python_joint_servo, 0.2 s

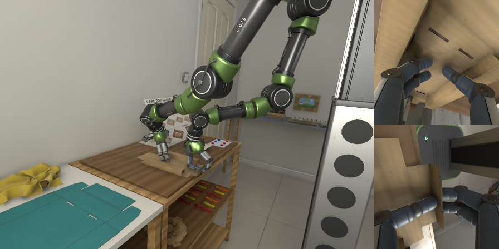R joints -39 6 72 -8 -68 -140, 351 31 798, -45 -2 -89, -89 -3 45, 1, tips 0 -8 125, 12 10 129, -12 10 129. L joints -11 25 45 45 -61 118, 546 38 814, -27 -14 -95, 52 -86 -2, 16, tips 0 17 145, 12 -15 146, -12 -16 146. Torso joints 763. Base. Camera -34 796 1195, 52 -83 -22, -84 -54 6
right.servo_j([-0.683, 0.097, 1.264, -0.145, -1.184, -2.451])
right.gripper.move(0.001)
right.move_thumb(0.000, -0.008, 0.125)
right.move_index(0.012, 0.010, 0.129)
right.move_middle(-0.012, 0.010, 0.129)
left.servo_j([-0.186, 0.435, 0.780, 0.791, -1.061, 2.067])
left.gripper.move(0.016)
left.move_thumb(0.000, 0.017, 0.145)
left.move_index(0.012, -0.015, 0.146)
left.move_middle(-0.012, -0.016, 0.146)
torso.move(0.763)
base.move(0.000, 0.000, 0.000)

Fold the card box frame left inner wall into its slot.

right.servo_j([-0.656, 0.138, 1.231, -0.128, -1.204, -2.485])
right.gripper.move(0.002)
right.move_thumb(0.000, -0.012, 0.129)
right.move_index(0.012, 0.010, 0.130)
right.move_middle(-0.012, 0.010, 0.130)
left.servo_j([-0.179, 0.455, 0.708, 0.828, -1.037, 2.008])
left.gripper.move(0.019)
left.move_index(0.012, -0.021, 0.151)
left.move_middle(-0.012, -0.015, 0.146)
torso.move(0.762)
